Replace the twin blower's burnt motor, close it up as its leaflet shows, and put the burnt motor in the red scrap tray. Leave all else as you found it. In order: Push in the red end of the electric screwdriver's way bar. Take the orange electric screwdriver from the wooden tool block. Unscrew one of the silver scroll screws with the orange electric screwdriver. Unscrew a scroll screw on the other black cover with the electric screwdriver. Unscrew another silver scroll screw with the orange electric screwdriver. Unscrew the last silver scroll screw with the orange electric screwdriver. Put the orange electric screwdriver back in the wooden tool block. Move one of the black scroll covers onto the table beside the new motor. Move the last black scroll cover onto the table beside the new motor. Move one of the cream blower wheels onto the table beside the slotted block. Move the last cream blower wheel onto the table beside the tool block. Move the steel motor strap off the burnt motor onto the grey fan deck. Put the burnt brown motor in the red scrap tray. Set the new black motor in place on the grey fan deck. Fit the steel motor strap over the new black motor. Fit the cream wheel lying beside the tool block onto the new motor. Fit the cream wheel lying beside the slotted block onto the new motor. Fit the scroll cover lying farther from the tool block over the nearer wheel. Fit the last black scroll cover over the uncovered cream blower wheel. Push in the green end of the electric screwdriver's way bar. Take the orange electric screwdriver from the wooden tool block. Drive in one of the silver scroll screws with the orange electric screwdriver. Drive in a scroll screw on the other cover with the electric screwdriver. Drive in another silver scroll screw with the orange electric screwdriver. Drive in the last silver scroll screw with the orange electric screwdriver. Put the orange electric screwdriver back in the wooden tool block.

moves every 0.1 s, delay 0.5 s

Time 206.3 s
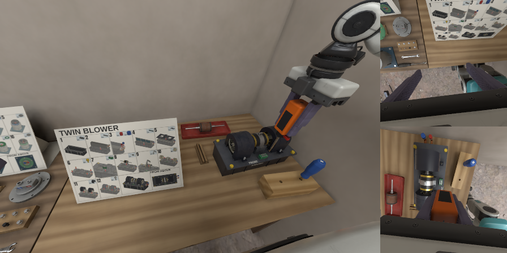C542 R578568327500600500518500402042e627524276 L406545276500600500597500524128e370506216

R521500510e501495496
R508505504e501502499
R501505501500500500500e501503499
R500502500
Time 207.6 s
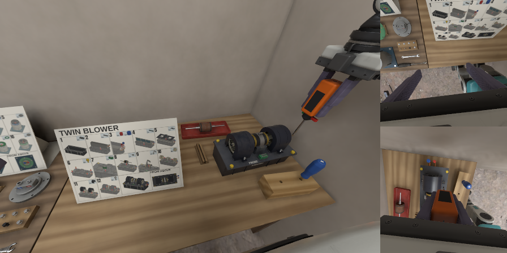C542 R601559337499600500518500402042e628523274 L406545276500600500597500524128e370506216

R500524500
R499518500
R500513500
R500510500
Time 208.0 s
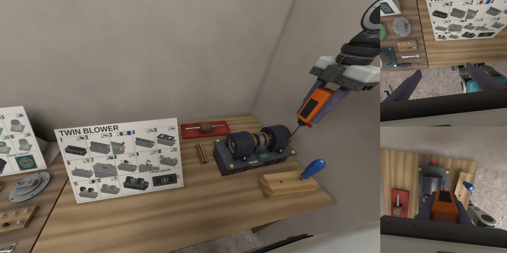C542 R601567337499600500518500402042e629527272 L406545276500600500597500524128e370506216

R500508499
R500510500
hold
R500511501
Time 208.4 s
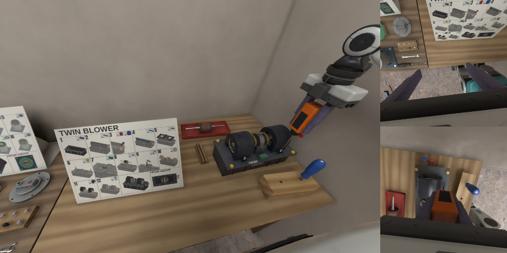C542 R601579337499600500518500402042e630530270 L406545276500600500597500524128e370506216

hold
R501511500
R501511500
R501512500
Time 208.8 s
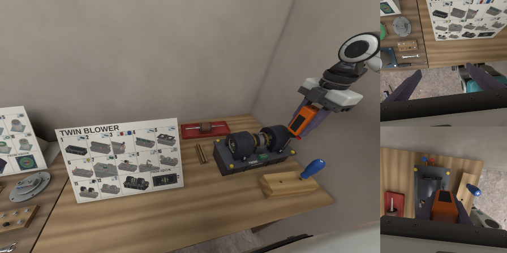C541 R601581338499600500518500402042e631531271 L406545276500600500597500524128e371506216

hold
hold
R500512500
hold
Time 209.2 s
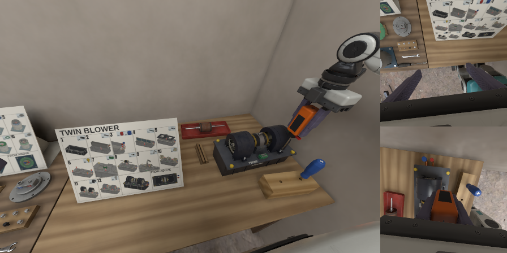C541 R601581338500600500518500402042e631531271 L406545276500600500597500524128e371506216

hold
R501512500
hold
hold
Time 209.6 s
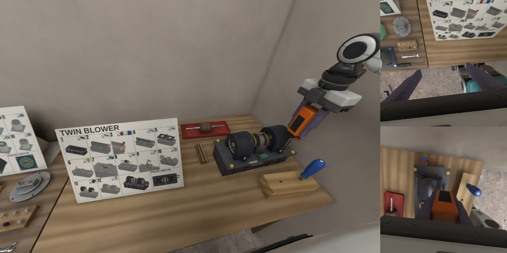C541 R601581338499600500518500402042e631531271 L406545276500600500597500524128e371506216

R500511501
hold
R501511500
hold
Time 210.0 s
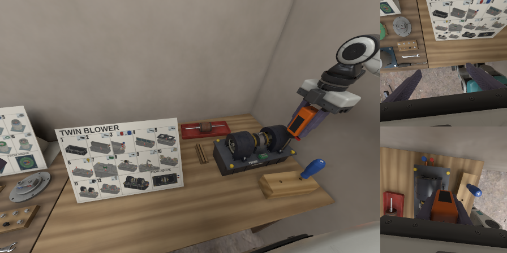C541 R601582338499600500518500402042e631531271 L406545276500600500597500524128e371506216

hold
hold
hold
hold
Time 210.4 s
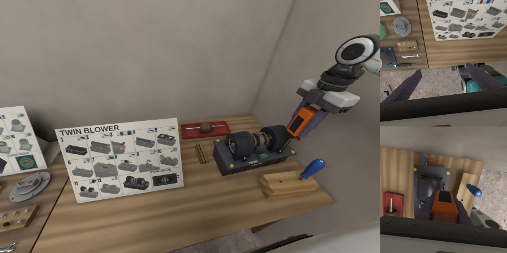C541 R601582338500600500518500402042e631531271 L406545276500600500597500524128e371506216

hold
hold
hold
R500506500
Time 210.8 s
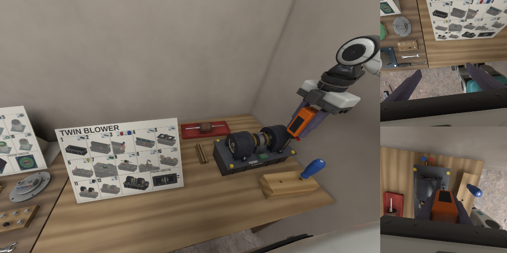C541 R601583338499600500518500402042e631531270 L406545276500600500597500524128e371506216

R500504500
R500502500
R500500500
R500498500500500501500
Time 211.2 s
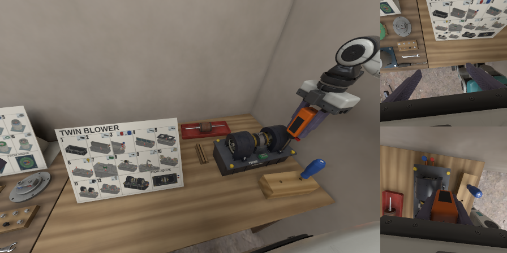C541 R601583338499600500520500402042e631531270 L406545276500600500597500524128e371506216

R500497500500498501500
R500497500500498500500
R499496500501498500500
R499496500500498500500
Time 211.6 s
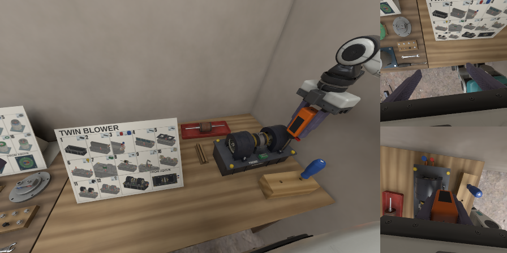C541 R601583337499600500519500402042e631531270 L406545276500600500597500524128e370506216

R500497500500498500500
hold
hold
hold
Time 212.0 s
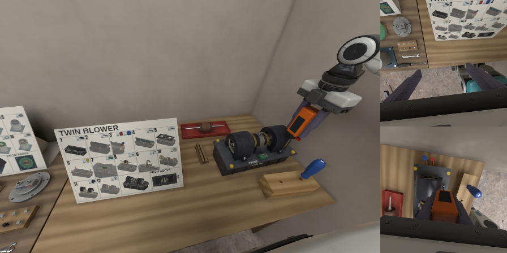C542 R601582337498600500522500402042e631531270 L406545276500600500597500524128e370506216

hold
hold
R500494500500501500500
R499488499500502500500
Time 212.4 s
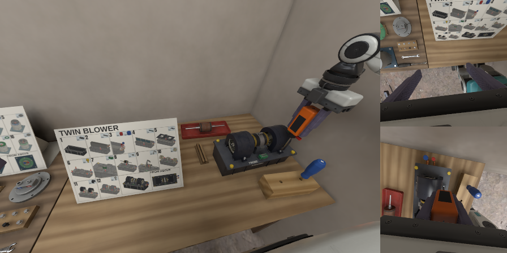C542 R601582337498600500524500403042e631531270 L406545276500600500597500524128e370506216

R494483497500503500500
R487482493500504500500
R473487487
R461495482e498494503
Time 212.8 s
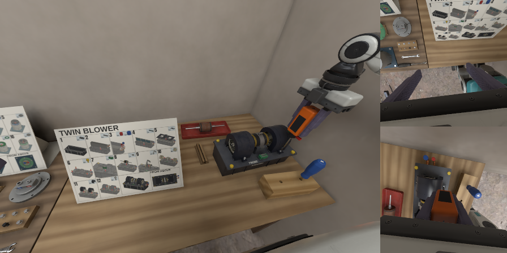C542 R601581337498600500524500403042e631531270 L406545276500600500597500524128e370506216

R456499482e496490506
R454499484
R453499489
R452500494
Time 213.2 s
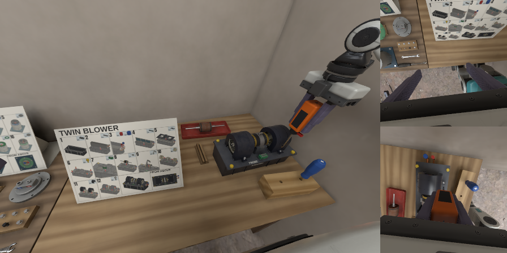C542 R597575335498600500519501402042e630530271 L406545276500600500597500524128e370506216

R454501497
R459503499
R474509500
R490515501
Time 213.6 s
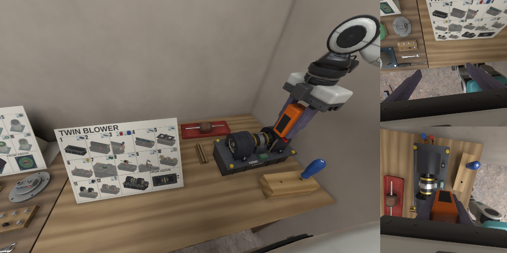C542 R577574328499600500519501402042e628526274 L406545276500600500597500524128e370506216

R499515500
R500511500e501500499
R499509500
R500509500
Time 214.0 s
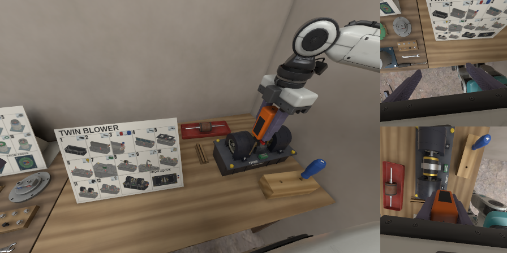C542 R559575327499600500519500402042e621519284 L406545276500600500597500524128e371506216

R500510500
hold
R500511501
hold
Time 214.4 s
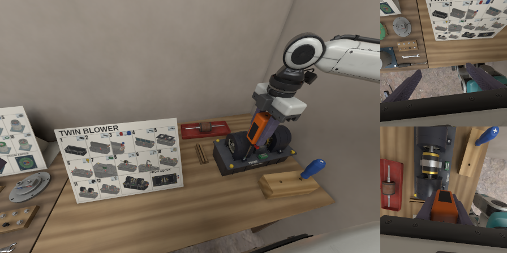C541 R558581328499600500519501402042e621520285 L406545276500600500597500524128e370506216

R500511500
hold
R501511500
hold
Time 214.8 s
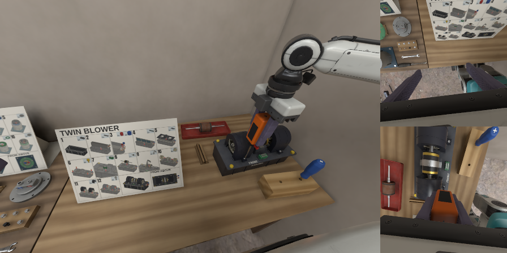C541 R558581328499600501519501402042e620520286 L406545276500600500597500524128e370506216

R500511501
R500511501
hold
R501511500
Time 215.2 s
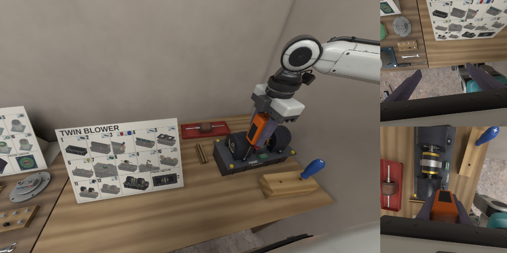C541 R558582328499600501519501402042e620520286 L406545276500600500597500524128e371506216

R500511500
R500511500
hold
R501511501
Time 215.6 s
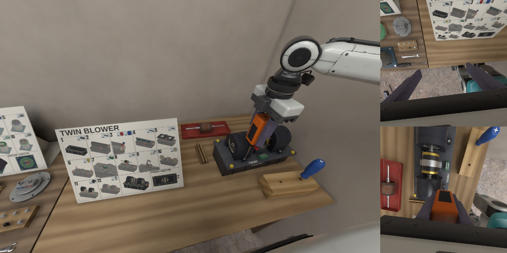C541 R558582328499600500519500402042e620520286 L406545276500600500597500524128e371506216

hold
hold
hold
R500509500
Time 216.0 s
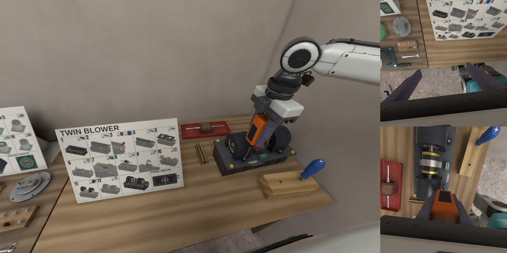C541 R558582328499600501519501402042e621520286 L406545276500600500597500524128e371506216

hold
hold
R500506500
R500504500
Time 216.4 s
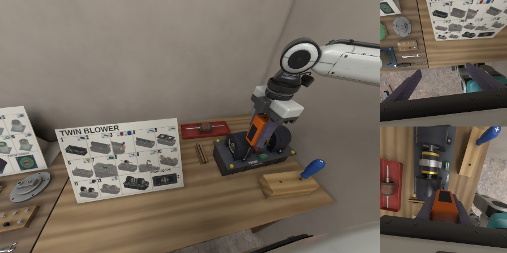C541 R558583328499600500519500402042e621520286 L406545276500600500597500524128e371506216

R500502500
R500500500
R500498500499500500500
R500497500500499500500
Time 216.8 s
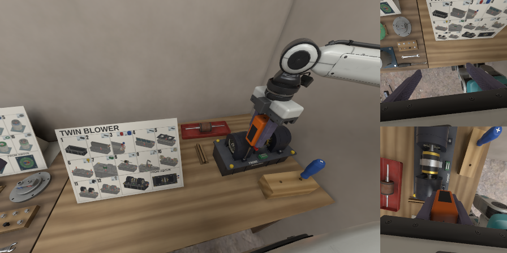C541 R558583328499600500520501402042e621520286 L406545276500600500597500524128e371506216

R500497500500498500500
R500496500500498500500
R500496500500498500500
R500497500
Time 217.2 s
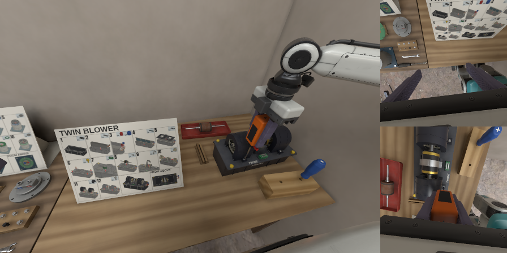C542 R558583327499600500520500402042e621520285 L406545276500600500597500524128e370506216

R500498500
hold
hold
R500494500500501500500
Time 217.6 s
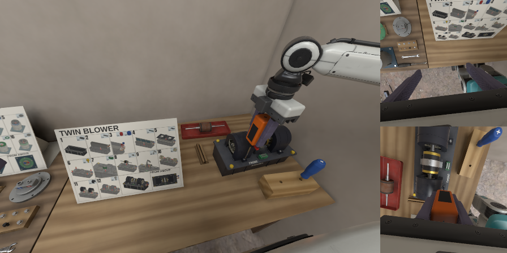C542 R558582327499600500523500403042e621520285 L406545276500600500597500524128e370506216

R499488499500502500500
R492483496500503500500
R484482493500503500500
R472489493500502500500
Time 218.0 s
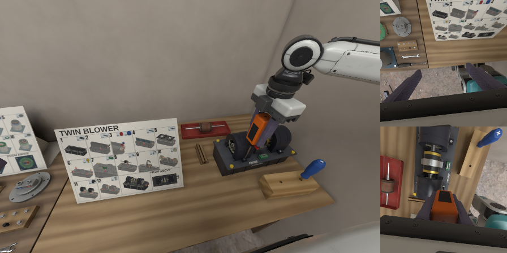C542 R558582327499600500523500403042e621520285 L406545276500600500597500524128e370506216

R463496497e476483519
R469499516e473485521
R479499536e473491521
R486500547e473495521
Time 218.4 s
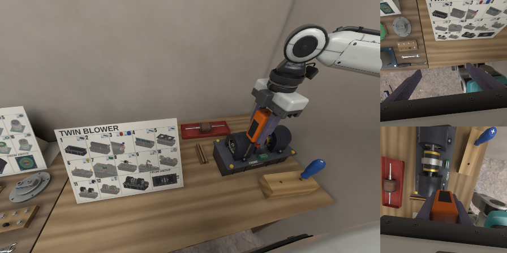C542 R555576326499600500520500402042e620518286 L406545276500600500597500524128e370506216

R490500549e473498520
R497499547e477500516
R506499541e485502510
R524499526e503505500
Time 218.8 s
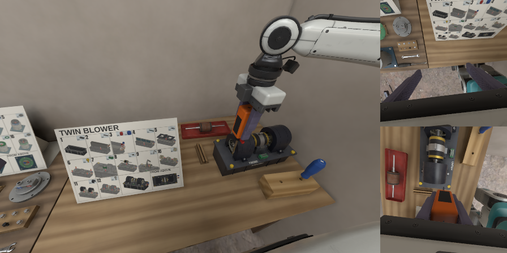C541 R542574330499600500519500402042e611512294 L406545276500600500597500524128e371506216

R537501512e518506491
R530507504
R514514501
R504515500
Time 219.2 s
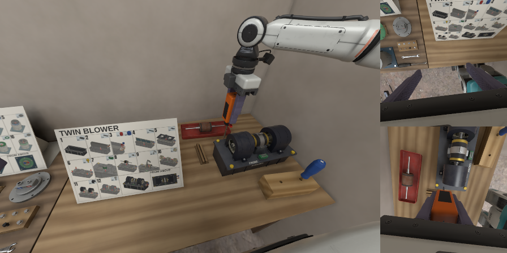C542 R539575351499600499519499402042e599511302 L406545276500600500597500524128e371506216

R501512500
R500509500
R500509500
R500510500
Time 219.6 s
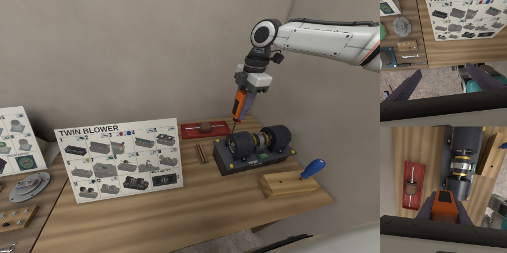C541 R550577356498600500519501402042e602513301 L406545276500600500597500524128e370506216

hold
hold
R500511500
hold
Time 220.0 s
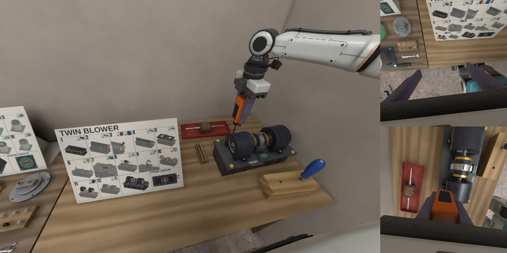C541 R551581356499600500519501402042e603515301 L406545276500600500597500524128e370506216

hold
R500511501
hold
R501511500
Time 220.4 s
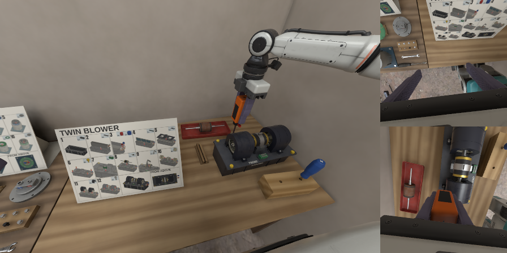C541 R551581356499600500519501402042e603515301 L406545276500600500597500524128e370506216

R500511500
R500511500
hold
R501511500
